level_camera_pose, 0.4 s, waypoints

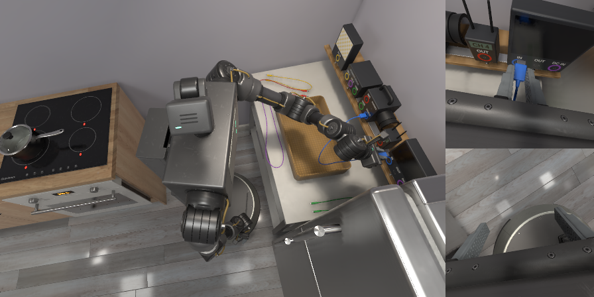R -68 1472 84, -31 88 -36, -95 -24 22, 110. L 535 870 351, 82 57 9, 9 3 -100, 19. Base. Camera 1968, -8 90 42, 100 9 0
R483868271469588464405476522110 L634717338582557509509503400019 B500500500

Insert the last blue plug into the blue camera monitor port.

L632719337573567511515499401000
